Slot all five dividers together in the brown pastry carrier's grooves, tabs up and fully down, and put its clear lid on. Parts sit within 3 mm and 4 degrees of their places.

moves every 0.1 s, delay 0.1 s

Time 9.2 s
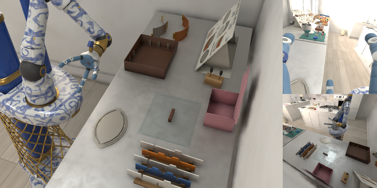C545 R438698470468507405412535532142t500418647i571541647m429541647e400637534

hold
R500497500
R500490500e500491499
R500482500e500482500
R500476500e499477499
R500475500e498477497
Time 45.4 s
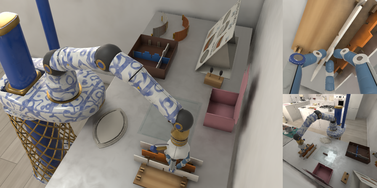C545 R533752400497599490535510593017t500484647i514508647m485508646e474656447

Rt500503500i497498500m502499500
Rt500505500i495497500m504498500
Rt500505500
Rt500505500i495497499m504498500
Rt500501500i495497499m504498500
Ri499499500m501500500
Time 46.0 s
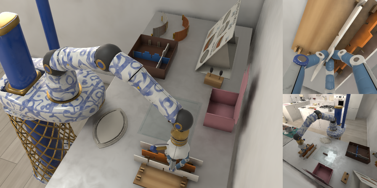C545 R533752400497599490535510593008t500489647i509506647m489506647e474655447

Rt500512493i486491491m513492491
Rt500524485i475484478m525485479
R500498500t500530478i467480466m532481468
R500489502t500529479i469480468m530482471
R500477503t500528480i470480469
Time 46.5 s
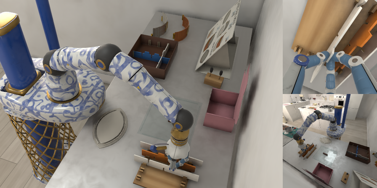C545 R534751400497599490535510593000t500491645i504505645m494505644e474655447

R501465504m529481472
R502459507500499500500
R500460520500496498500
R497466534501493496500
R494472547501489495500
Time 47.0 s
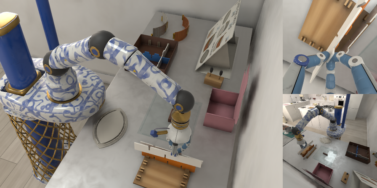C545 R534732407500599490532510594000t500491645i504505645m495505643e469645452

R493478555500487494500
R492483561500485493500
R492485563500485492500
R492487564500484493500
R492488564499484494500
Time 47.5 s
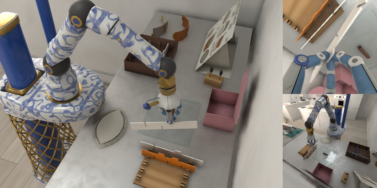C545 R530722438516598491508508599000t500491645i504505645m495505643e453625467

R492489564499484494500
R492491564500485495500
R492493563500485496500
R493495563500484497500
R494496563500484498500
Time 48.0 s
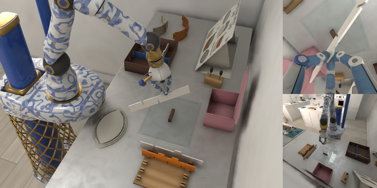C545 R526717473528596495480511597000t500491645i504505645m495505643e439615480

R495497562500484499500
R495498562500484500500
R495500562500484501500
R496502563499484501500
R497504563499485502500
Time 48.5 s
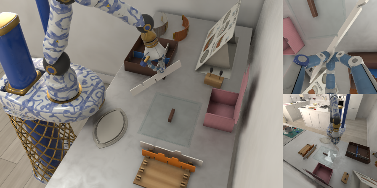C545 R523716507529596502452513587000t500491645i504505645m495505643e436614487

R497505563498485503500e518507516
R497506563497484503500
R497507564496484504500
R497509564496485505500
R498511565495485506500
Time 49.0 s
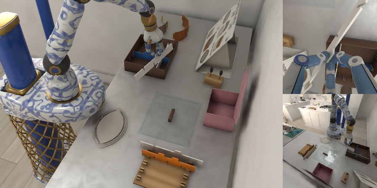C545 R521719542522597503429514569000t500491645i504505645m495505643e447618496

R498513565495485507500
R498514564495485508500
R499514562495485508500
R499515559495486507500
R498516553496487506500
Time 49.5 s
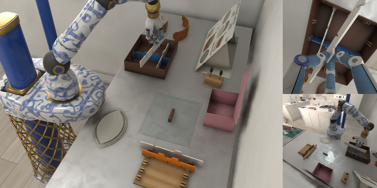C545 R519727576507600497411508545000t500491645i504505645m495505643e466635515

R498517540498490505500
R499515525499494503500
R500509512500497501500
hold
hold
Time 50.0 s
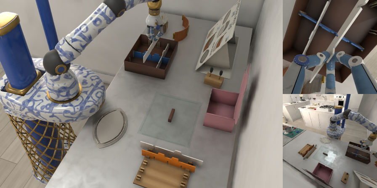C545 R518734592501600493406503533000t500491645i504505645m495505643e472652530

hold
hold
hold
R500499500
hold
R500499500
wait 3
R500501500500499502500
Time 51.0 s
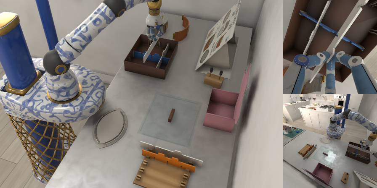C545 R518734591501600493406503533000t500491645i504505645m495505643e472652530

R501503501500498503500
R501505501
R500506500
R500504500
R501504502
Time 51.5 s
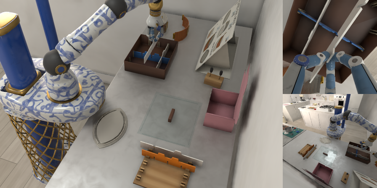C545 R518736592499600493405501531000t500491645i504505645m495505643e473654531

R501504504
R501504502
R500505501
R500505500
R500505499501500500500
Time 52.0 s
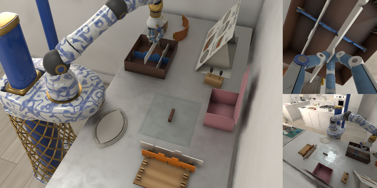C545 R518738593499600493405501531000t500491645i504505645m495505643e474656532

R500505498502500500500
R500505498502500499500
R499505498502500499500
R499505498
R499505499501500500500
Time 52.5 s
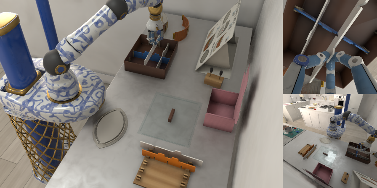C545 R518741592500600496405501531000t500491645i504505645m495505643e474655530

R500506500
R500505500
R500505500
R500506499
R500506499
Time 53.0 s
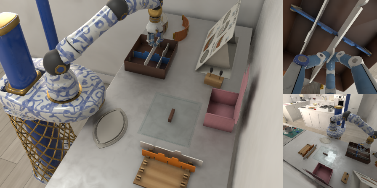C545 R518744592500600497405500531000t500491645i504505645m495505643e475656530

R500505500
R500505500
R500505500
R500505500
R499505500
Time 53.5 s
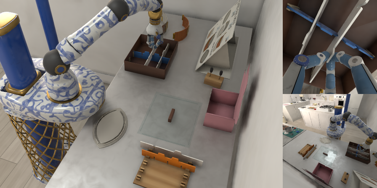C545 R518748592500600497405501531000t500491645i504505645m495505643e475657530

R499505500
R500505500
R500505500
R500505500
R500505499
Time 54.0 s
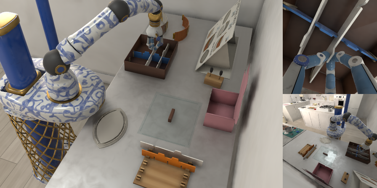C545 R518751592499600497405500531000t500491645i504505645m495505643e476659531

R500506499
R500506500
R500504500
hold
R500500500
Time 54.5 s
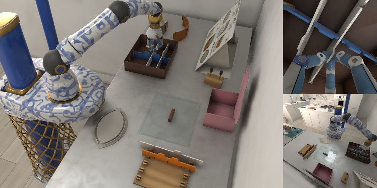C545 R518753592500600497405501531000t500491645i504505644m495505643e476660531

hold
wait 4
R500499500t500515492i483489487m516490488
Rt500501500i499500500m501500500
R499498500t500499500i501500500m499500500
R499496499t500499500i501500500m499500500
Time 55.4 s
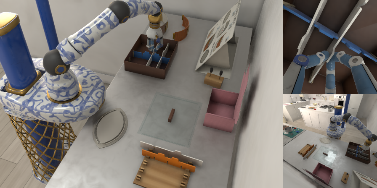C545 R518753592500600497405501531002t500490646i505506645m493506644e476660531

R500489499t500499499i501500499m499500499
R500481499t500498499i502501499m498501499
R501472493501502499500t500497499
R502467483501504497500i502501500m499500500
R503472468502508495500i504501501m498501501
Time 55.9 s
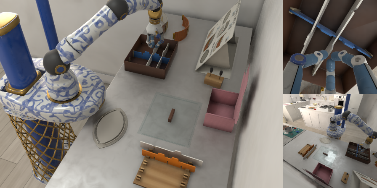C545 R519744590501600498406502533008t500486645i508507645m491507644e475655529

R504481456503512494500t500498501i505501501m496501502
R505489447504514493500i505501501m496501502
R505492444505514492500t500498501m496501502
R505494442505515493500
R505495442505515494500i502500501
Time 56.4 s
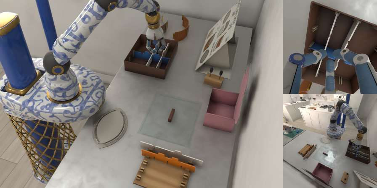C545 R522735564515599504416510554016t500484646i514508646m487508646e467634511

R506497443505515494500
R506497443505515494500
R506497442504515496500m499500500
R505497442503515497500
R506498443503515497500
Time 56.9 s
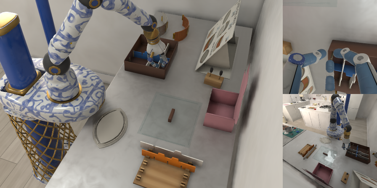C545 R526733533526596508436511576018t500483646i515508647m486509646e456623495

R506498443502515498500
R506499443501515499500
R506500443501515500500
R507500443501515500500
R507500444500515501500
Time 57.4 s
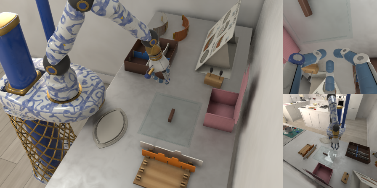C545 R529733502531595504460509591018t500483646i515508647m485509646e450620485

R507500444500515502500
R507501443501515503500
R507502443501515504500
R507502443501516504500
R507502443501516505500
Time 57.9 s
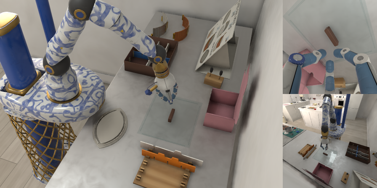C545 R533734471526597497487506599018t500483646i515508647m485509646e452622475

R507503443502515506500
R508503443502515507500
R508504444501515508500
R507505445500515508500
R507507447500514508500
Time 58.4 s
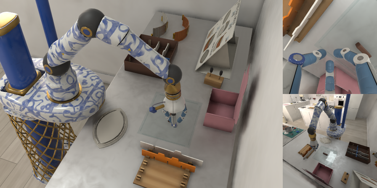C545 R537736440511599495515503599018t500483646i515508647m485509646e460631463

R507510451500513507500
R506514457499512506500
R504517471499508504500
R502518483499505502500
R501512493
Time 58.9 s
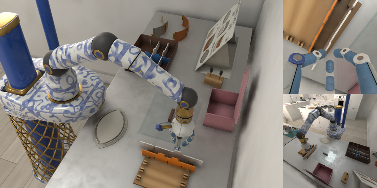C545 R540743418499600495534505594018t500483646i515508647m485509646e471647453

hold
R500500500
hold
R500501500i499500499
R500506501i499500500
